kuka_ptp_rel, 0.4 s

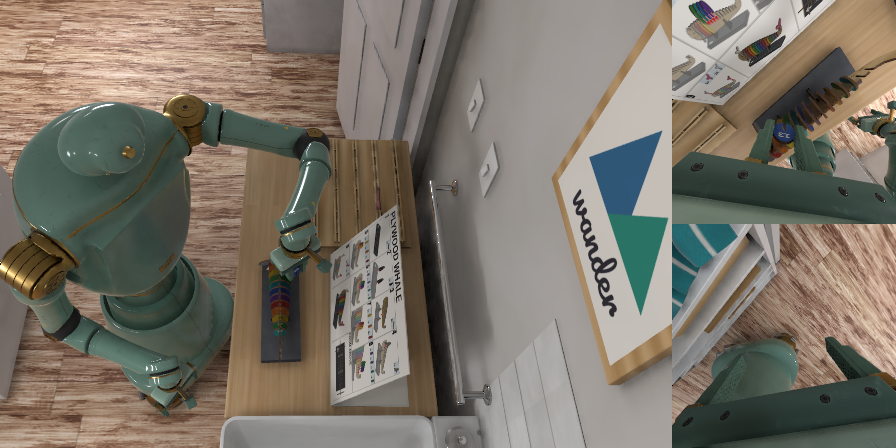R joints -4 5 -8 107 39 -112 45, 320 -221 610, 0 0 -100, 0 -100 0, 110. L joints 92 29 -72 101 135 -133 99, 487 115 976, -1 0 -100, -36 -93 0, 27. Torso joints 269. Base. Camera 842 -410 2200, -24 48 -85, 85 52 5

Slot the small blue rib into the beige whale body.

R: PTP_REL {A1 -0.02, A2 0.02, A3 -0.05, A4 -0.08, A5 -0.07, A6 0.12, A7 -0.02}
L: PTP_REL {A1 -1.95, A2 -20.07, A3 4.69, A4 -20.09, A5 -5.22, A6 -6.36, A7 -23.10}
L: GRIP(19.7)
